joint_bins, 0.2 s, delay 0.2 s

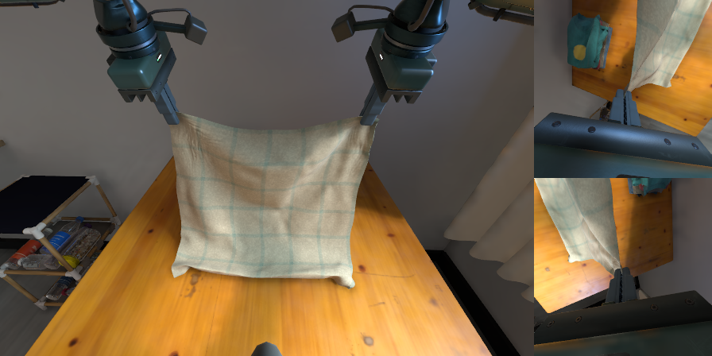R joints 126 41 -97 97 -79 90 -33, 501 -181 1079, 37 2 -93, 93 -4 37, 2. L joints 135 37 -112 94 -70 80 -41, 513 173 1076, 36 -4 -93, -93 3 -36, 2. Torso joints 280. Base. Head 0 36. Camera 117 0 1223, 81 0 -59, 0 -100 0

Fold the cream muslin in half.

119 120 124 115 122 123 121 6 116 121 126 115 124 123 121 7 128 128 128 128 128 128
